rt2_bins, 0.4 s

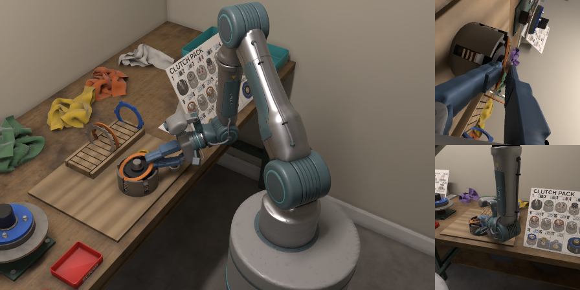R 490 101 107, 43 85 -29, 13 26 96, 12. Base. Camera -407 745 1108, 52 -55 -65, -69 -72 5

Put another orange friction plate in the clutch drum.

0 128 128 128 128 128 128 230 128 128 128
